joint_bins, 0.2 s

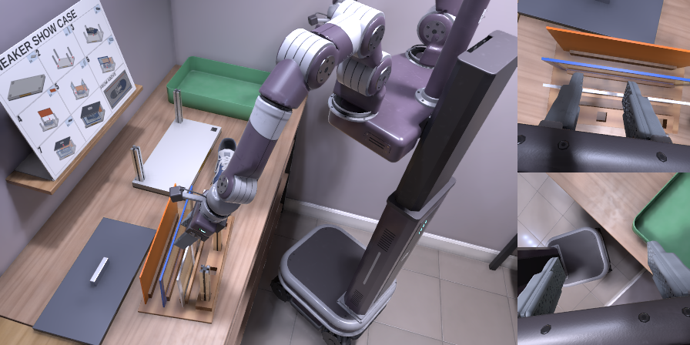R joints -11 10 41 108 60 30 54, 351 -31 280, -2 43 -90, 99 -12 -7, 94. L joints 93 36 44 69 66 28 64, 131 684 211, 42 31 -85, 60 -80 0, 46. Torso joints 871. Base. Camera -346 988 993, 46 -52 -71, -70 -71 7

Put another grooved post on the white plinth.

128 128 128 128 128 128 128 255 147 144 118 118 115 139 127 125 128 128 128 128
